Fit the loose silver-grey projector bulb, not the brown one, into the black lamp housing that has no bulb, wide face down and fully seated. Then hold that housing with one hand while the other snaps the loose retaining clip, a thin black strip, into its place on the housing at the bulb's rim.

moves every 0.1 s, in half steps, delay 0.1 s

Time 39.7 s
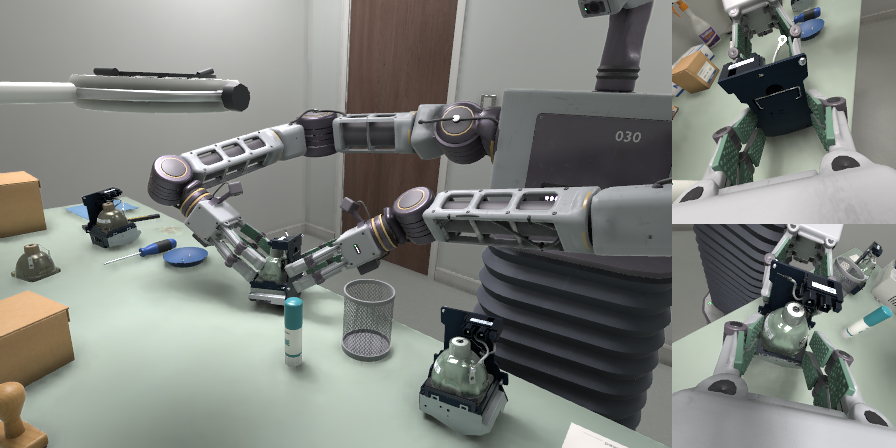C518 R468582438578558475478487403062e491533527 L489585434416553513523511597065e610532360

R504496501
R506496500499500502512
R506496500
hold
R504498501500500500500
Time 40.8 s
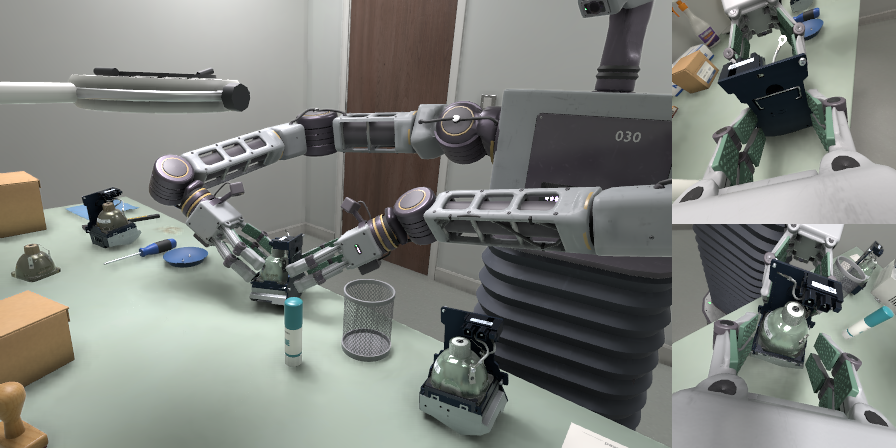C518 R468582438577558475478487403074e491533527 L490585434416553514523511597065e610532359

R474466511502500507500
R479460511502502516500
R483452511506504524500
R487448510507504531500
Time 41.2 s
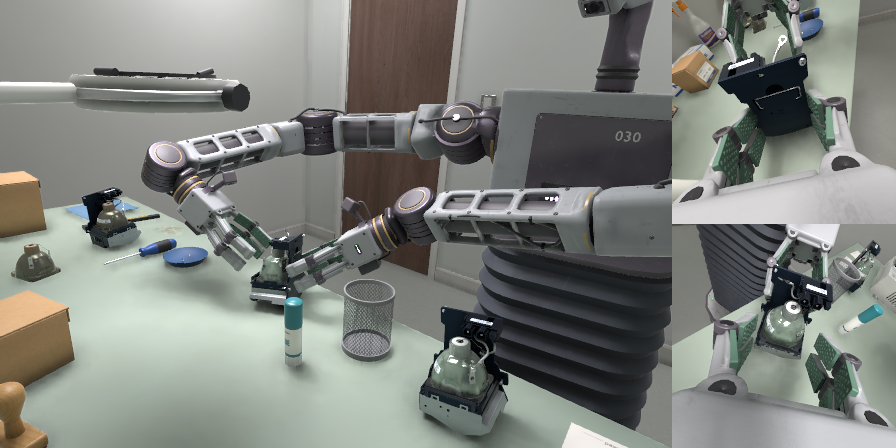C518 R463576440572564475478487403074e491529528 L489585434416553514523511597065e610532359

R490448509507504531500
R490450509506504530500
R491460507506502524500
R494472504505502515500
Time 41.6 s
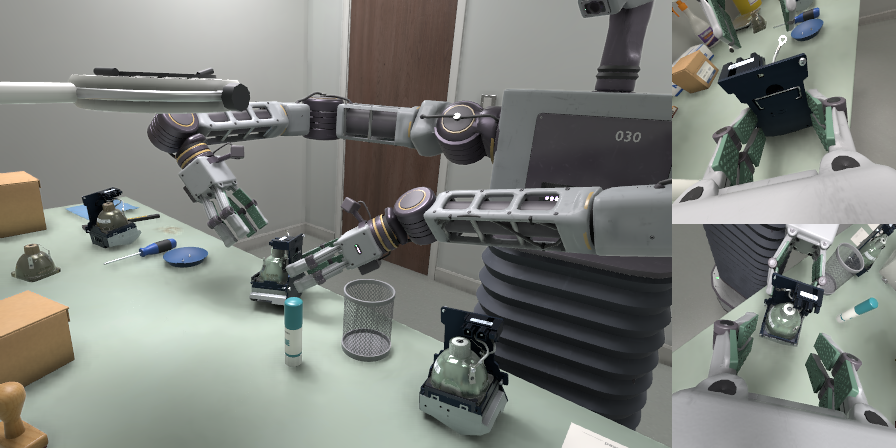C518 R460566442556580477478487403074e494522532 L490585434416553514523511597065e610532359

R499486502502500507500
hold
hold
hold
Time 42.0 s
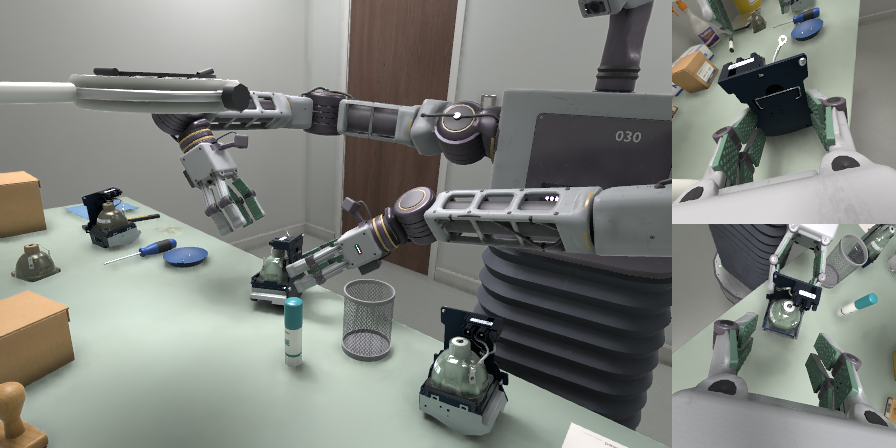C518 R459564442552582478479487403074e494521533 L490585434416553514523511597065e610531359

hold
R506506500498500493500
R511518498497498486500
R515534495495498479500
R518542492494498472500
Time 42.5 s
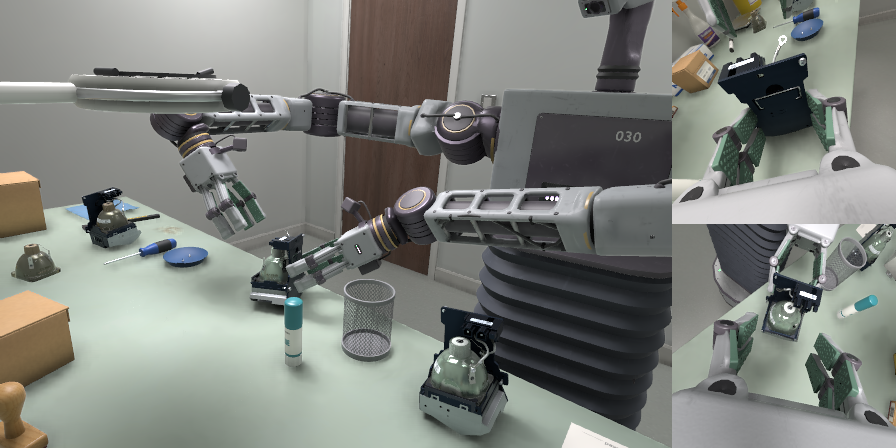C518 R460567442558578477479487403074e493524531 L490585434416553514523511597065e610531359

R521546491491496467500
R522546493493496469500
R522540493494496476500
R524530492497498486500
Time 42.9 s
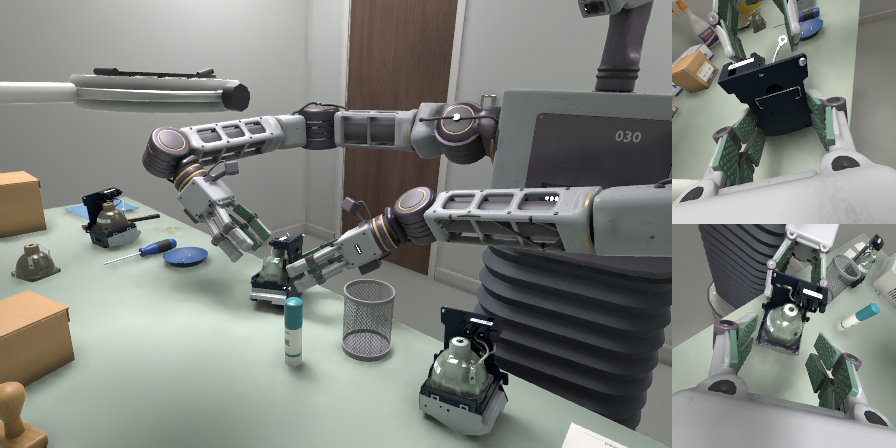C518 R463577440574563475478487403074e491532527 L490585434416553514523511597065e610531359

R527522491498500493500
R526514493
R518506498
hold
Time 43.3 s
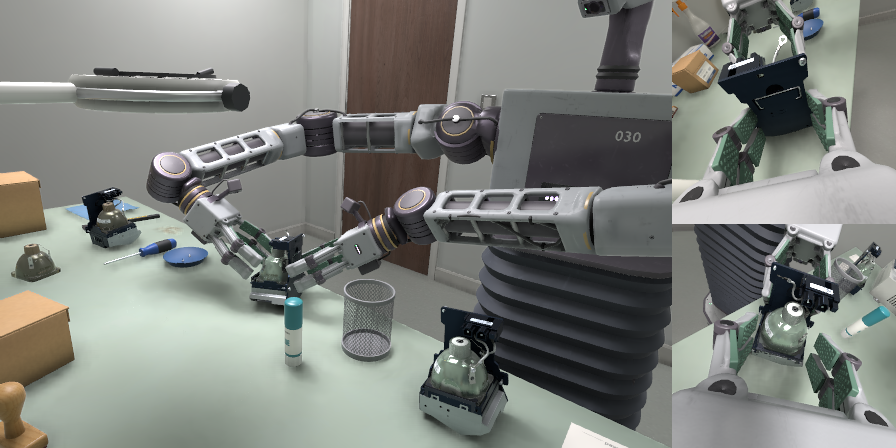C518 R468582438577558475478488403074e491532527 L490585434416553514523511597065e610532359

hold
hold
R504496500500500500479
hold
hold
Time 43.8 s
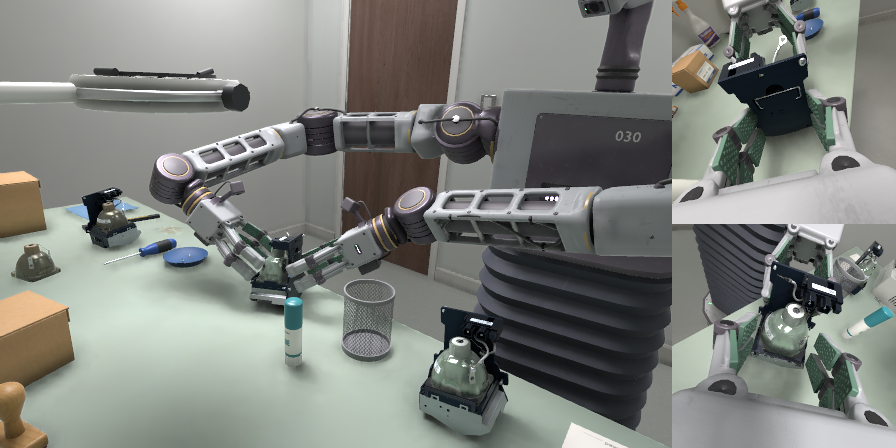C518 R468582438577558475478488403067e491532527 L490585434416553514523511597065e610532359

hold
hold
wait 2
R508500501499498502500
R513500499
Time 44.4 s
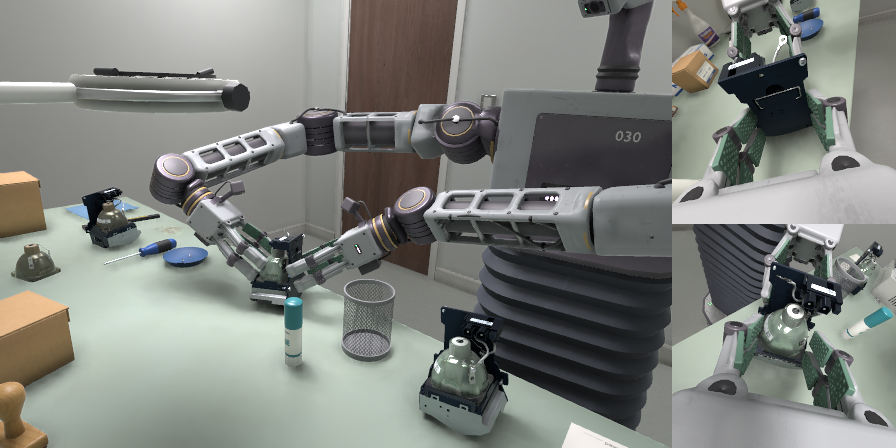C518 R469582438577559475478488403062e491532527 L490585434416553514523511597065e610531359

R518502498500496500500
R521504495
R523504496499496497500
R524506494499496497500
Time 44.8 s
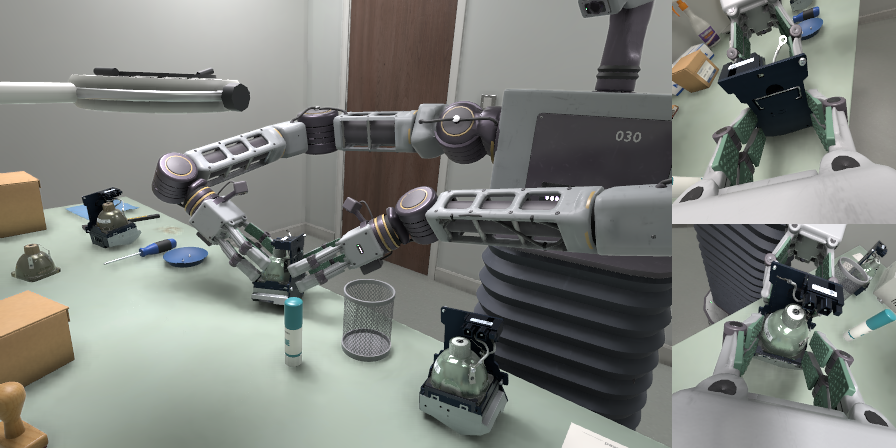C518 R470582438576560476480487403062e491532528 L491585434416553513523512597065e610531359

hold
hold
R516504498
hold
hold
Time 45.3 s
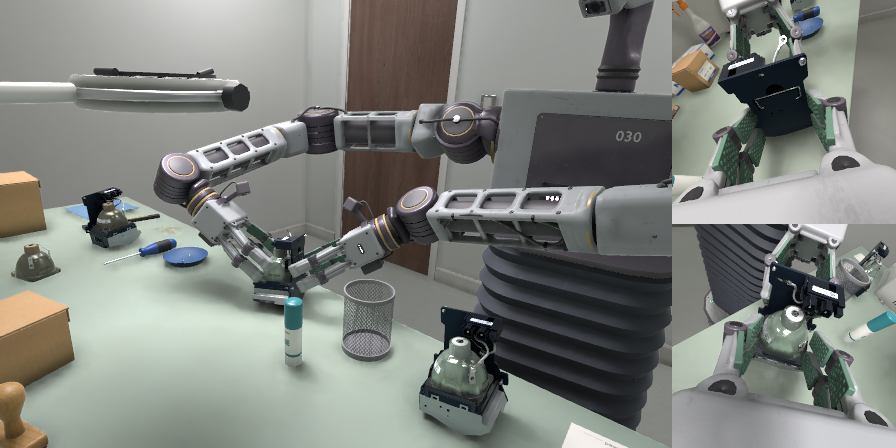C518 R471582438576560476480487403062e491532528 L491585434416553513523512597065e611531359

R511502500
R504500501
R499498504499500497500
R497496503501500498510
R499496504501500498507
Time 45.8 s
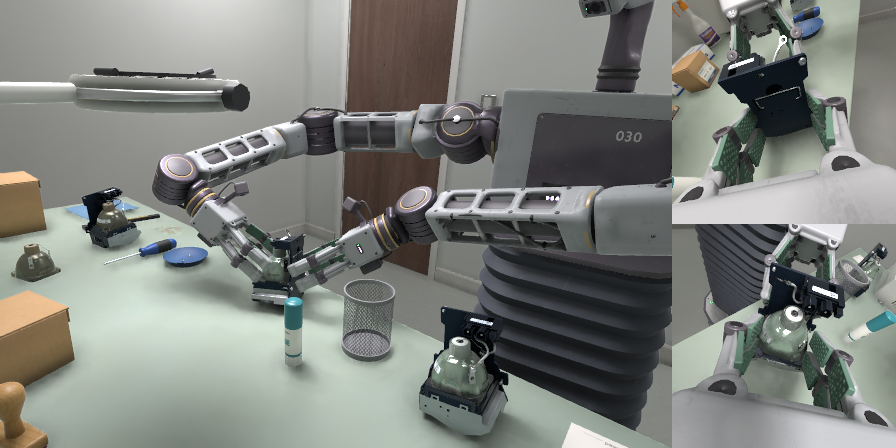C518 R470582438577559476480487403062e491532527 L490585434416553514523512597065e610531359

hold
R504496501
hold
R497494501
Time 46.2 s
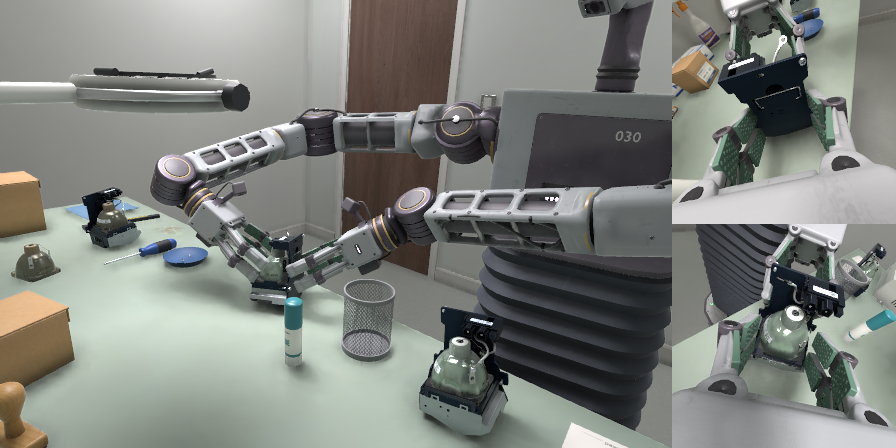C518 R470582438578558476480488403069e491533527 L490585434416553514523511597065e610532359

R492492503499502502500
R489492506
R489492506500502500500
hold
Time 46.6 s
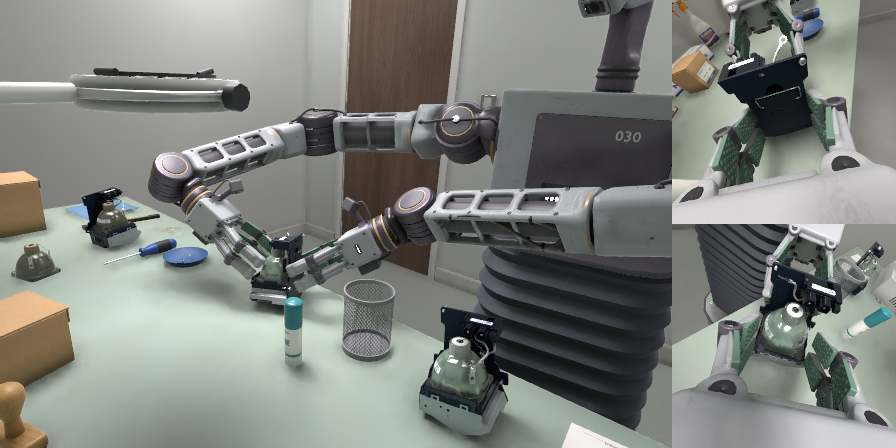C518 R467581439577559475479487403069e491533527 L490585434416553514523511597065e610532359

hold
hold
R502496501500500500485
hold
hold
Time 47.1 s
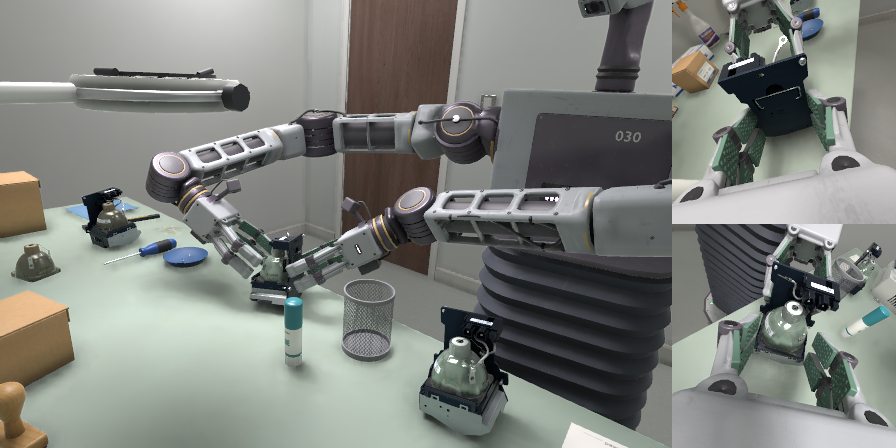C518 R467581439577558475479488403061e491533526 L490585434416553514523511597065e610532359

R504498501
hold
hold
R504496501
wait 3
R509500499499498502500
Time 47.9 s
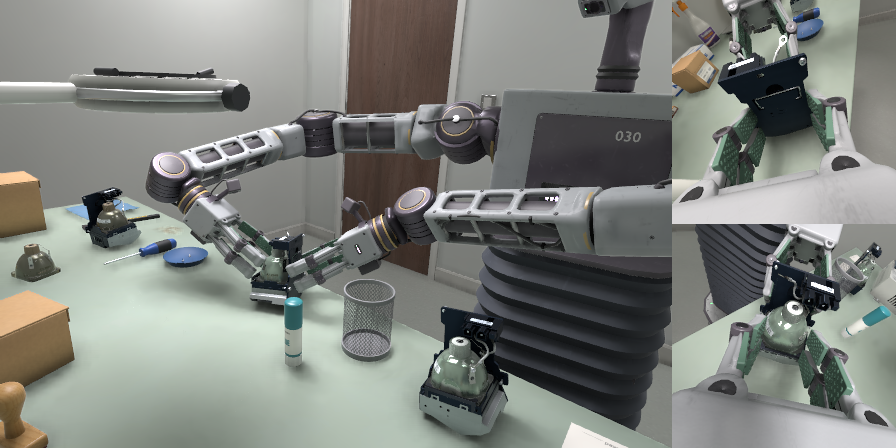C518 R467581439577558475479488403054e491533526 L490585434416553514523511597065e610532359

R514504497
R519508495500496500500
R521510495
R526514495
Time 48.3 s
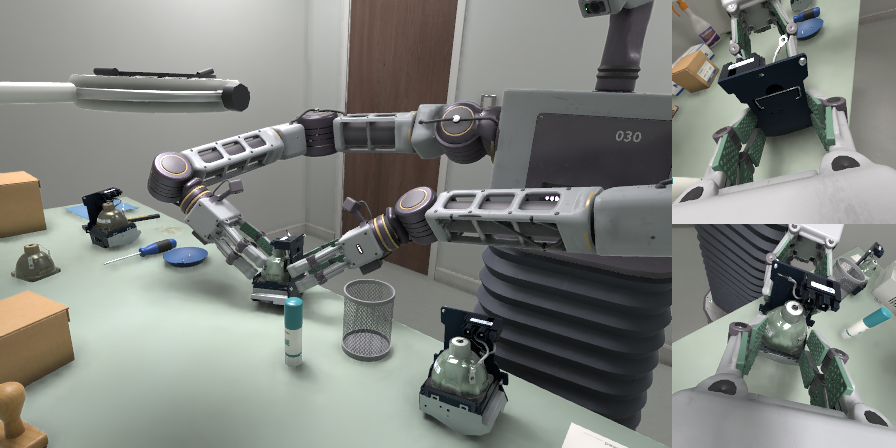C518 R468582438577559476480487403055e491533527 L490585434416553513522512597065e610531359

R527518496
R531520493
R533524493501496496500
R531524493502496494505
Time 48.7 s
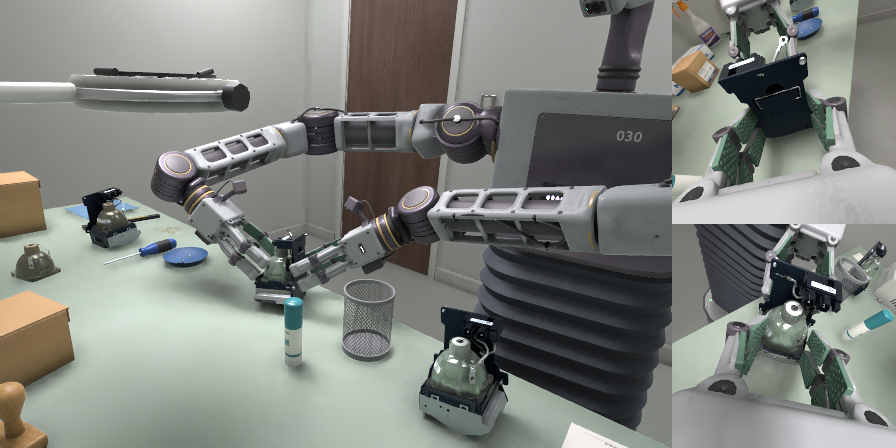C518 R469582438576561476481486403057e491532527 L491584434416553514523512597066e611531359

R527524496502498494500
R526524495
hold
hold
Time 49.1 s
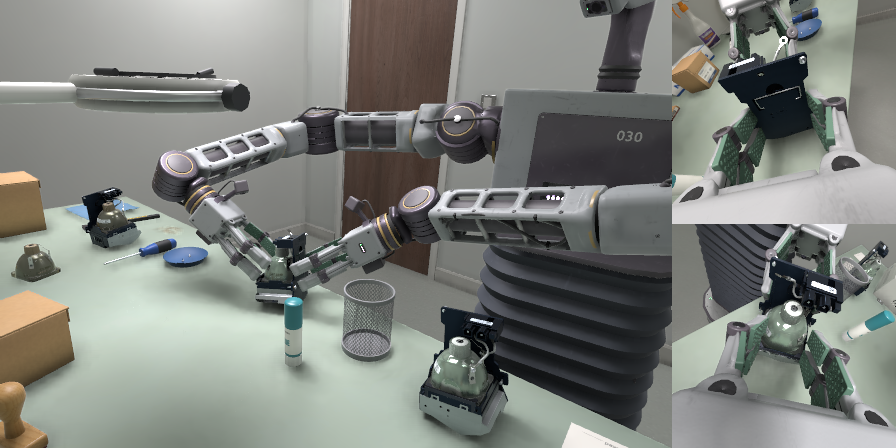C518 R469582438576561476480486403056e491532527 L491584434416553514523512597065e611531359

hold
R528520494
R530518494
R532516495
R533514493
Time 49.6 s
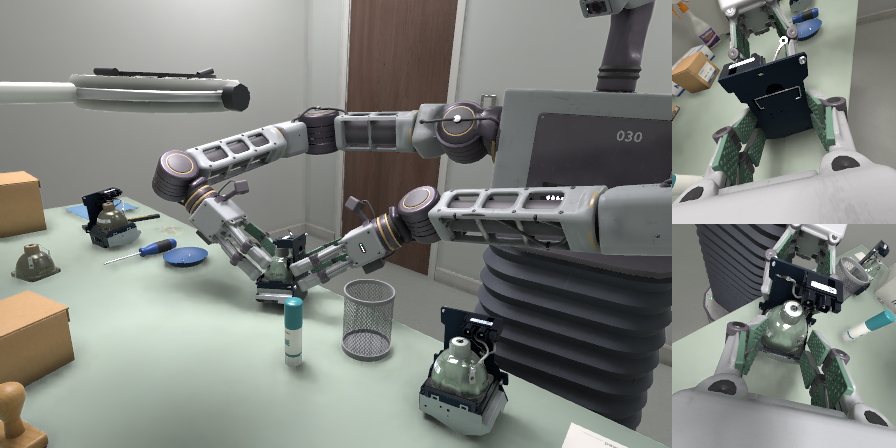C518 R470582438575561476480486403056e491531528 L491584434416552514523512597065e611531358

hold
hold
hold
R517508500
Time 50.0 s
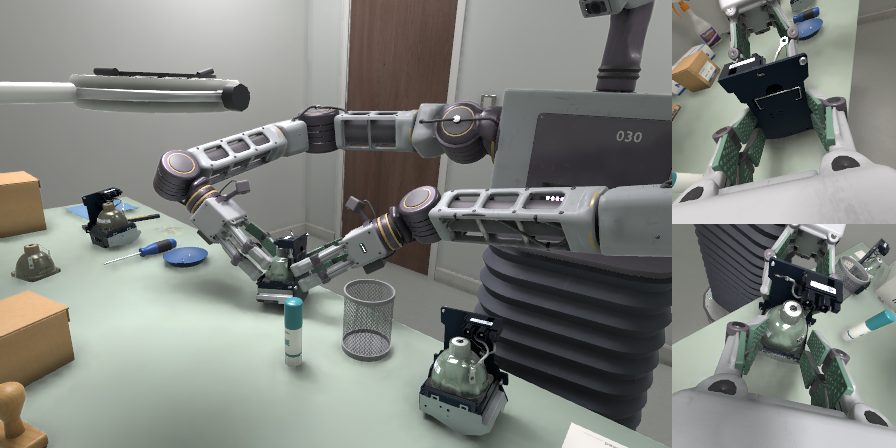C518 R470582438575562476480486403056e491531528 L492584434416553513522512597065e611531358

R503502503501496492516
R488496508501498492500
R477486510500500496500 L491502501503502499525
R472470513500500504500
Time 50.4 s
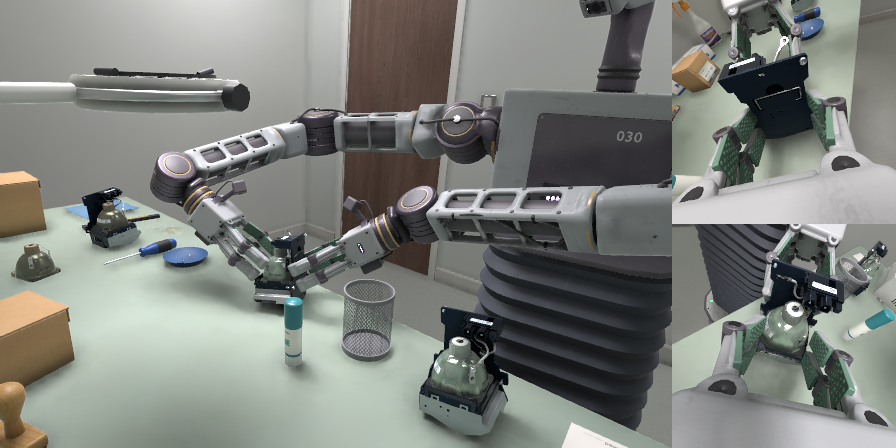C518 R468582439577559476480487403073e491533526 L490585434416553514523511597065e610532359

R473456513503502514500
R480448512506504524500
R486444509507504531500 L507494498
R490446509507504531500 L516490498
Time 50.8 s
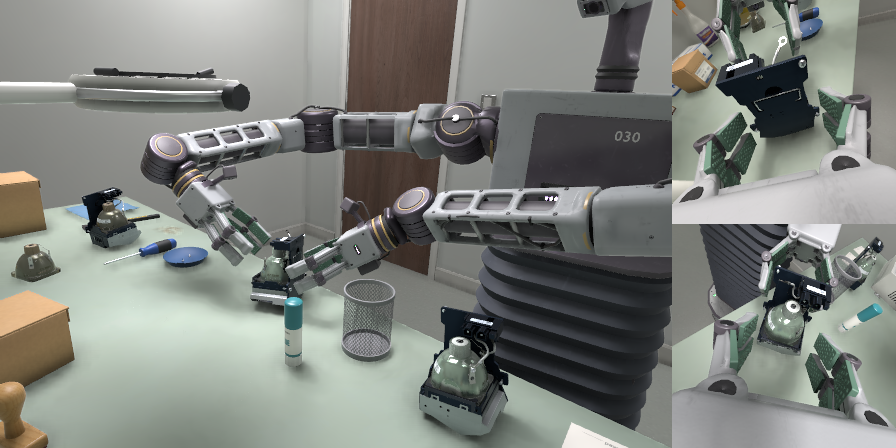C518 R462574441569568476479487403074e492528529 L490585434416553514523510597090e610531359

R490450509506504528500 L527482496
R493462508506504524500 L538470496
R496472505504504517500 L543460493
R499484502501502509500 L548450493e523468475
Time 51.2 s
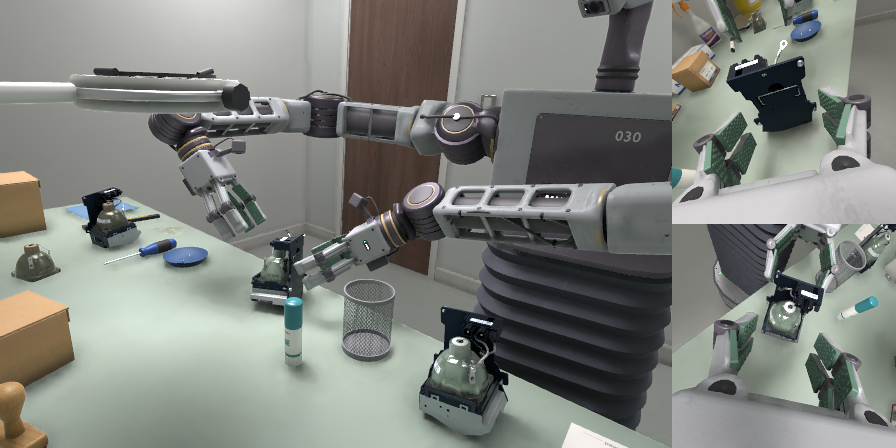C518 R459565442554581478479488403074e494521533 L495581433416553514523511597090e615529355

Re498502495 L550444494e526462476
L543452495e522466481
L529468496
L515482499
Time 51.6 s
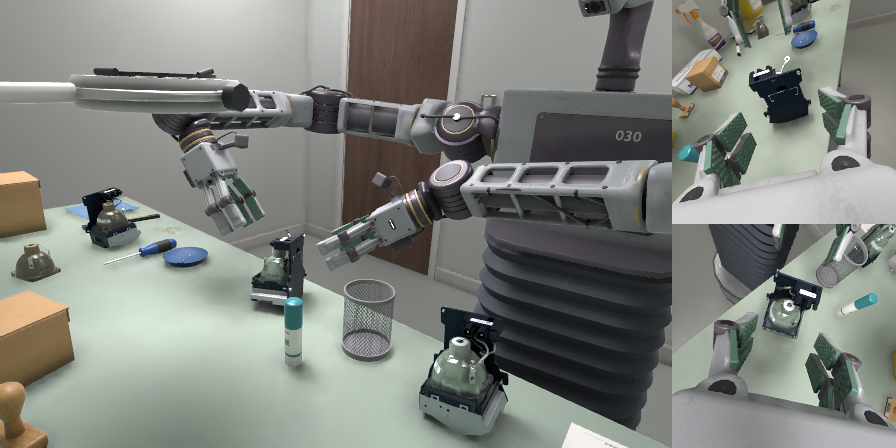C518 R459564442552582478478487403074e494521533 L504571432416553514523511597090e620522350

L506490500
hold
hold
hold
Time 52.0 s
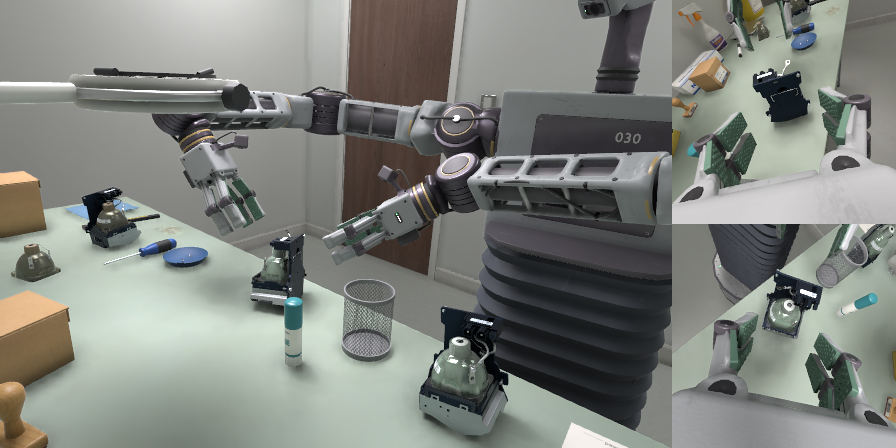C518 R459564442552582478478487403074e494521533 L505570431416553514523511597090e620522350

hold
hold
hold
hold
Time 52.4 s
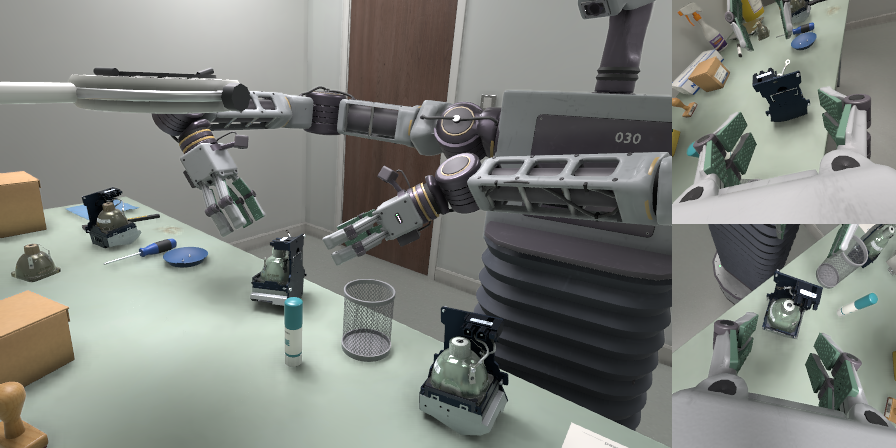C518 R459564442552582478478487403074e494521533 L505570431417553514523511597090e620522350

hold
hold
hold
hold
